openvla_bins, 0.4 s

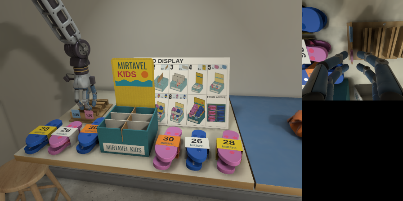R -284 21 949, 4 91 41, 21 -41 89, 20, tips 19 -18 147, 18 18 147, -18 17 147, -18 -18 146. Base. Camera 475, -4 -91 -41

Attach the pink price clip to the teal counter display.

128 134 130 128 128 128 41 128 128 128 128 128 128 128 128 128 128 128 128 128 128 128
